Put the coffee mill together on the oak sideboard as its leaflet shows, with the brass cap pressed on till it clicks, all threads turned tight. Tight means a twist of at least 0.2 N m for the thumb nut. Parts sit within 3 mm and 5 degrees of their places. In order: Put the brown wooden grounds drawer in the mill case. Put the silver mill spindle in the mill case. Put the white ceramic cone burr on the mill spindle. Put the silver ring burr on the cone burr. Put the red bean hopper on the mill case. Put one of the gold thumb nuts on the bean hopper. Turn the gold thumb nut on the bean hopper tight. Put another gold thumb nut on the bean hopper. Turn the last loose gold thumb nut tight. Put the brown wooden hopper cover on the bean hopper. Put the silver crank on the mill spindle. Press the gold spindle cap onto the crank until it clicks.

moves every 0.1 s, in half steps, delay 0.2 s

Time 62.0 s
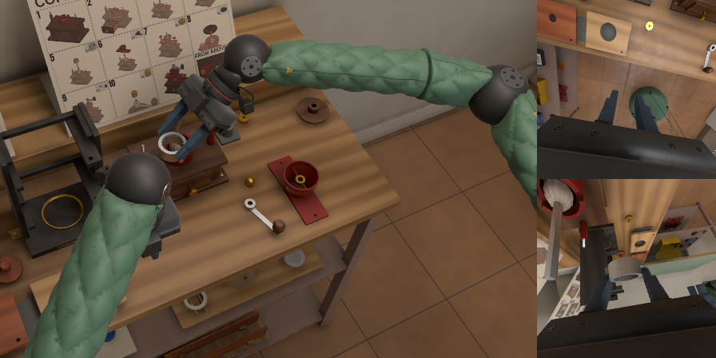C555 R484760448439567458557500418053e645736471 L478756380499600500588501547030e449744266

R505478572501510502500
R503508552500506500500
R503532535500504500500
R503556516
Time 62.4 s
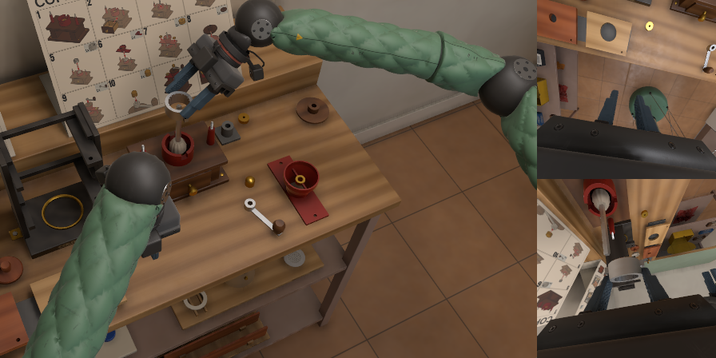C555 R486754464435567463550500413053e647734472 L478756380499600500588501547030e449744265

R504572507
R502576499
R503576497
R503566497
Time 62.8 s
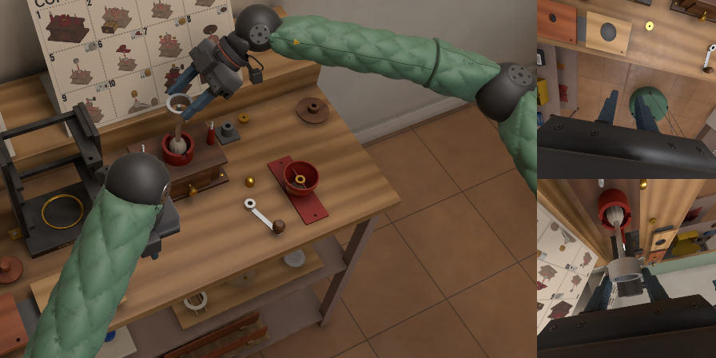C555 R486767468435567464549500413053e647742473 L478756380499600500588500547030e449744265

R504560499
R502538499
R504522499500502500500
R504506499
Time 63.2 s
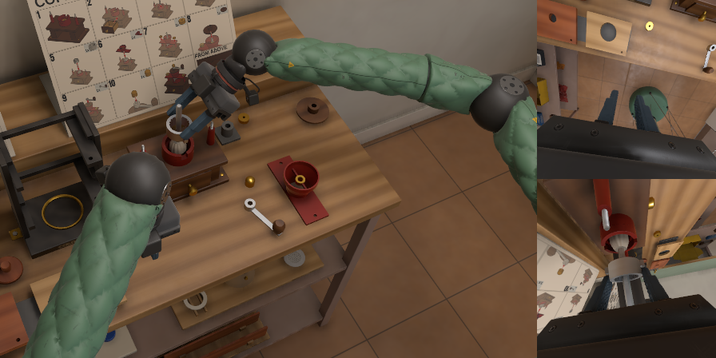C555 R485781468435567464549500413053e648749473 L478756380499600500588500547030e449744265

hold
hold
hold
hold
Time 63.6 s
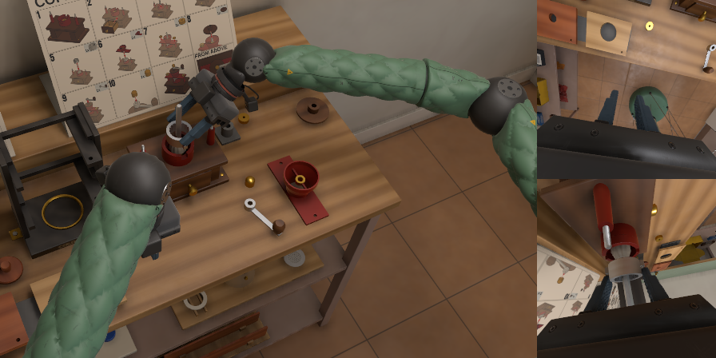C555 R485783468435567464548500412053e648750473 L478756380499600500588500547030e449744265

R502502499
R502510499501498502500
R502516499e482520496
R500518500e481518494
R502518499
R501516497
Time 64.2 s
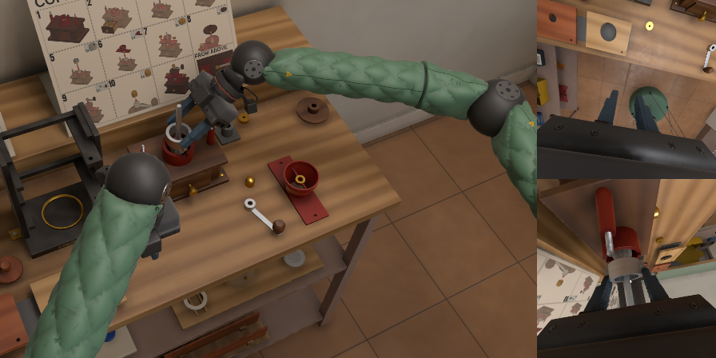C555 R485786468435567464549501413053e648751473 L478756380499600500588501547030e449744265

R504512499
R504512499
R504508499
R502504499
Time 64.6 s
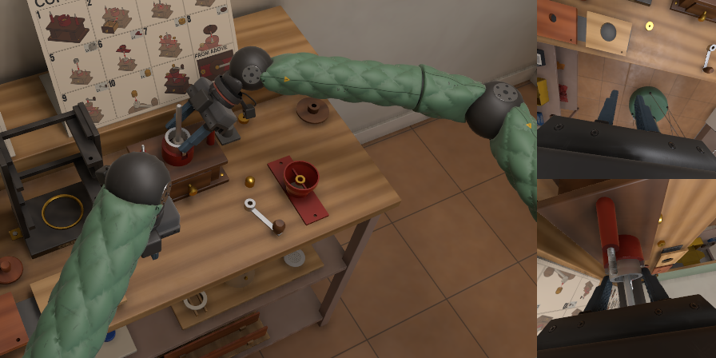C555 R485790468435567464549501413053e648753473 L478756380499600500588500547030e449744265

R502500499
hold
hold
R504498499500498500511
